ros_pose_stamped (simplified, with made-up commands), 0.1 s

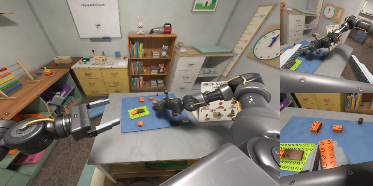R 572 -360 867, 82 15 -56, 18 -98 0, 30. L 379 -22 1133, 14 -98 -13, -99 -15 7, 110. Base. Camera 128 -34 1407, 71 -30 -64, -39 -92 0
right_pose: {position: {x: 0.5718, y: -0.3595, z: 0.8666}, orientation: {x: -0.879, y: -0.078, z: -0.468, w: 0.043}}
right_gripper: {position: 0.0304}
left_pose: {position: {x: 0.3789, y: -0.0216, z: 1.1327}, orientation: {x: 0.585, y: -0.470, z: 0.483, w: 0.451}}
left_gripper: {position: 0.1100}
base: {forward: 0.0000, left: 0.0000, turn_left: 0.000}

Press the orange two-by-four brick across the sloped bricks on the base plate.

right_pose: {position: {x: 0.5741, y: -0.3392, z: 0.8737}, orientation: {x: -0.869, y: -0.154, z: -0.462, w: 0.083}}
right_gripper: {position: 0.0195}
left_pose: {position: {x: 0.3791, y: -0.0212, z: 1.1330}, orientation: {x: 0.585, y: -0.470, z: 0.483, w: 0.451}}
base: {forward: -0.0001, left: 0.0000, turn_left: 0.000}
